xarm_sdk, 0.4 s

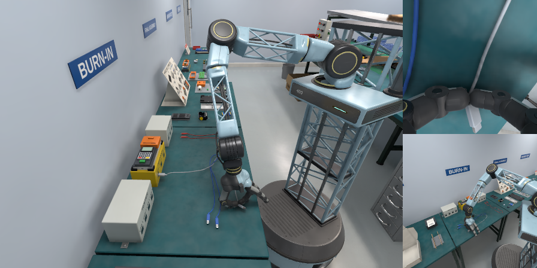R 600 127 5, -10 15 -98, -98 15 12, 0, tips 0 -13 157, 30 111 168, 0 9 160, -30 111 168. Base. Camera 990 620 756, -35 -76 -55, -90 43 -2
arm.set_servo_cartesian([600.2, 127.5, 4.7, 172.9, 7.6, -99.4])
arm.set_gripper_position(0)
arm.move_thumb(0.0, -12.9, 157.2)
arm.move_index(30.3, 110.5, 167.5)
arm.move_middle(0.0, 9.1, 159.7)
arm.move_ring(-30.3, 110.5, 167.5)
base.move(0.0, 0.0, 0.0)

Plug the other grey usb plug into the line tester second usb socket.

arm.set_servo_cartesian([612.2, 131.8, 3.6, 173.5, 5.5, -98.7])
arm.move_thumb(0.0, -11.6, 156.8)
arm.move_index(30.3, 110.6, 167.4)
arm.move_middle(0.0, 5.6, 158.1)
arm.move_ring(-30.3, 110.5, 167.4)
base.move(0.2, 0.0, 0.0)
